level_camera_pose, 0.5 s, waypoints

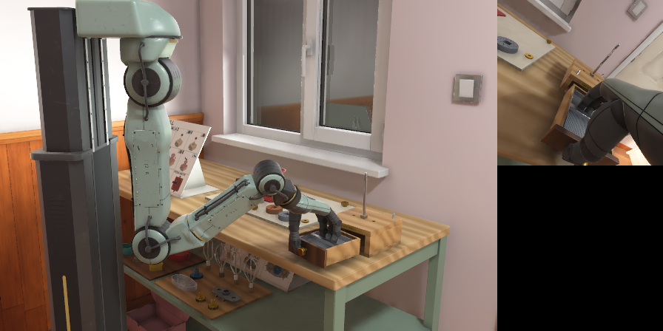R 174 518 1297, 14 99 10, 84 -17 52, 74, tips 20 7 149, 27 99 150, 5 102 150, -16 105 145. Base. Camera 573, 0 23 97, 100 0 0
R544630574514599510584483552074t500500500i500500500m500500500r500500500 B500500500

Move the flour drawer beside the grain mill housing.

R544630575515598510584482552059t500538495i500479497m500488498r501495500
